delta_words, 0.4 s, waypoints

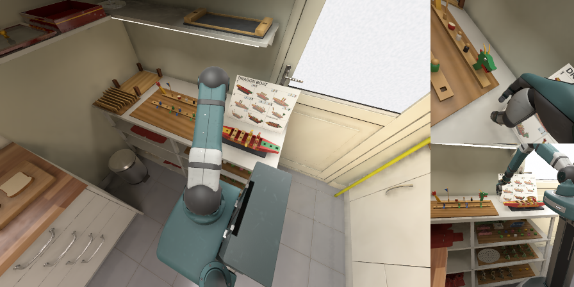R 21 739 795, 0 100 0, 11 0 99, 14, tips 15 27 124, 15 68 125, 6 44 74. Base. Head -65 55. Camera 1671, 0 82 57, 100 0 0

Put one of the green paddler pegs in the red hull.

R right 1 tipaway 0 close 1t500500500i500500500m500500499 B581500503
